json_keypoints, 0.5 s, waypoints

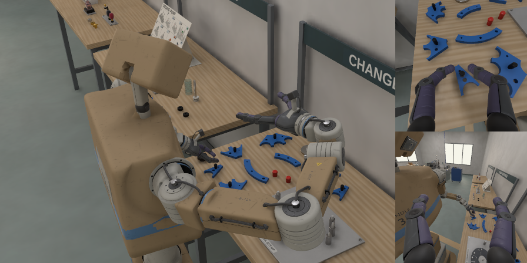R 321 -86 638, -29 95 -7, 96 29 2, 126, tips 0 -74 146, 0 74 147. L 368 483 73, 76 -6 -65, -7 -100 0, 25, tips 0 21 146, 0 -20 147. Base. Camera -205 -1190 1365, 24 80 -55, 94 -34 -7
{"right": {"points": [355.5, -200.1, 646.1, 250.9, -106.9, 635.9, 390.6, -64.2, 639.5], "thumb": [0.0, -74.4, 146.1], "index": [0.0, 73.6, 146.7]}, "left": {"points": [277.1, 489.2, 150.4, 366.7, 460.1, 72.7, 370.0, 505.1, 72.8], "thumb": [0.0, 21.4, 145.9], "index": [0.0, -20.4, 146.7]}, "base": [0.0, 0.0, 0.000]}

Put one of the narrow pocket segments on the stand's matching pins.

{"right": {"points": [355.5, -200.2, 646.1, 250.9, -107.0, 635.9, 390.5, -64.3, 639.6]}, "left": {"points": [273.6, 486.9, 118.1, 363.7, 464.4, 40.5, 366.0, 495.6, 40.4], "thumb": [0.0, 13.4, 145.9], "index": [0.0, -13.6, 146.8]}}
